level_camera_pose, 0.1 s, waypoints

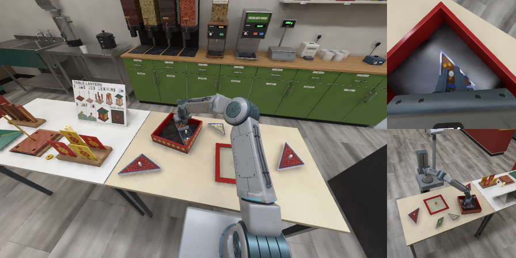R -90 644 698, -21 91 37, 88 1 47, 12. Base. Camera 1565, 0 71 71, 100 0 0
R477661424479591537588501547012 B500500500

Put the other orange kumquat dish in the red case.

R478665424479590537588501547000
